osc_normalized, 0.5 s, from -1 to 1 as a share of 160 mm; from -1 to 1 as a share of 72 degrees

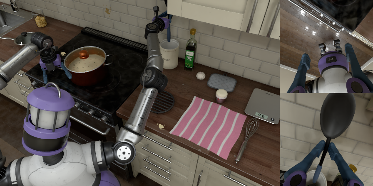R 730 -664 372, 73 -68 0, -68 -73 0, 8. L 445 -21 297, 0 0 -100, 0 -100 0, 100. Camera -495 -273 1056, 69 -10 -72, -22 -97 -7

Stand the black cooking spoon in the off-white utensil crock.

[0.065, 0.035, -0.207, -0.030, 0.022, 0.002, 1.00, 0.000, 0.000, 0.000, 0.000, 0.000, 0.000, -1.00]
